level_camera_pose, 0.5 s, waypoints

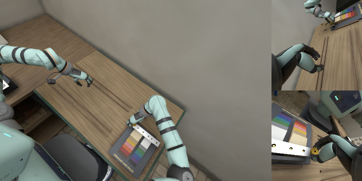R 69 676 193, 0 100 0, -93 0 -37, 19, tips 13 24 104, 20 55 105, 5 56 104. L -211 578 366, 0 100 0, -99 0 -12, 25, tips 13 -21 104, 20 -58 105, 5 -58 105. Base. Camera 1599, 10 85 51, 99 -11 0
R517669298500600500407500463019t500500500i500500500m500500500 L447645342500600500401500488025t500500500i500500500m500500500 B500500500

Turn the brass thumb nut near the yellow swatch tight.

R517669298501600500414501550004t502518494i499493498m499493498 L447645341500600500401500488025
